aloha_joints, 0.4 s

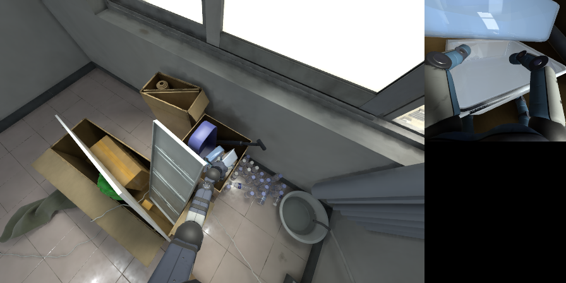R joints -18 17 50 8 -41 64, 467 110 555, 46 3 -89, 55 -80 25, 118, tips 0 -66 147, 45 0 147, 0 68 147, -57 0 147. Torso joints 297. Base. Head 34 66. Camera 249 34 1444, 34 23 -91, 56 -83 0
[-0.309, 0.305, 0.872, 0.140, -0.708, 1.111, 0.78, 0.000, -0.066, 0.147, 0.045, 0.000, 0.147, 0.000, 0.068, 0.147, -0.057, 0.000, 0.147, 0.297, 0.000, 0.000, 0.000, 0.600, 1.149]

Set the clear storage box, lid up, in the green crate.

[-0.309, 0.306, 0.868, 0.141, -0.708, 1.111, 0.53, 0.000, -0.041, 0.145, 0.015, 0.002, 0.137, 0.004, 0.038, 0.146, -0.025, -0.005, 0.141, 0.297, 0.000, 0.000, 0.000, 0.598, 1.149]
